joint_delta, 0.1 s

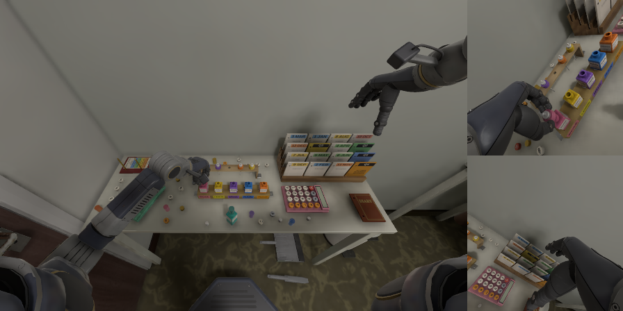R joints 68 92 -50 96 80 -96 24, 484 -342 435, 0 0 -100, 100 0 0, 96, tips 15 -12 123, 21 106 124, 4 106 125, -13 107 122, -28 104 102. L joints 51 43 -80 101 35 -69 15, 502 127 118, 0 1 -100, -91 43 0, 19, tips 15 -27 124, 24 -61 125, 6 -62 126, -10 -43 56, -22 -41 51. Torso joints 635. Base. Head 0 48. Camera 112 -1 695, 67 0 -74, 0 -100 0

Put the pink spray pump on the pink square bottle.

L503492494494493509496485t501487497i499507498m500506498r500500500l501501501 B500500500 E500500
